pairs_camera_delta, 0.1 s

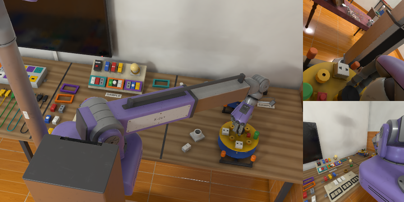R 407 130 1525, 0 69 72, -65 55 -53, 29, tips 15 25 122, 24 70 123, 6 68 123, -8 28 64, -17 31 57. Base. Camera 1312, 0 -69 -72

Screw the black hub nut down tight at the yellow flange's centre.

position x=+0 y=+0 z=-1 rotation rx=+0.0 ry=-1.7 rz=-1.8 grip=+1 thumb thumb_x=+0 thumb_y=-1 thumb_z=+0 index index_x=+0 index_y=+1 index_z=+0 middle middle_x=+0 middle_y=+1 middle_z=+0 little little_x=+0 little_y=+0 little_z=+1 | base forward=+0 left=+0 turn_left=+0.0
